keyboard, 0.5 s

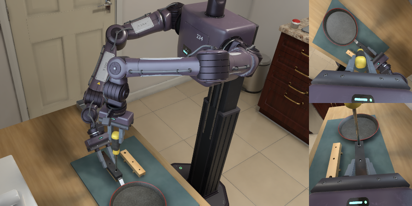R -114 987 902, 43 68 -59, -81 1 -59, 30. L -80 801 854, 0 100 0, -94 0 35, 29. Base. Camera 1042, 4 60 80, 100 -7 0

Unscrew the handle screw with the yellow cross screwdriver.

R> x30 L> d1 s1 q63 x28
